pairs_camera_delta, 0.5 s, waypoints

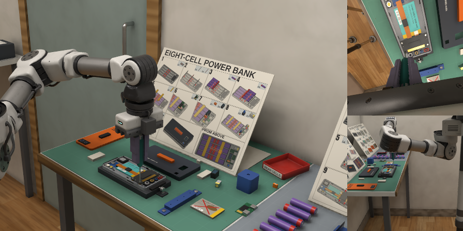R -84 103 1098, -3 93 38, 75 -23 62, 14. Base. Camera 1466, 3 -92 -38

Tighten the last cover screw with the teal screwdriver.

position x=+1 y=+1 z=+0 rotation rx=-1.8 ry=+62.9 rz=+25.7 grip=-14 | base forward=+0 left=+0 turn_left=+0.0
